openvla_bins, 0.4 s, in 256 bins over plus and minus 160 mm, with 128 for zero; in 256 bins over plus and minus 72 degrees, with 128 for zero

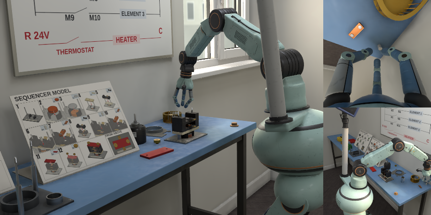R 111 -16 2067, -10 95 29, -80 -25 55, 25, tips 0 -21 147, 18 11 147, -17 10 147. Base. Camera 445, -4 -98 -19

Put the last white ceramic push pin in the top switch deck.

118 134 138 128 129 127 45 128 128 128 128 128 128 128 128 128 128 128 128
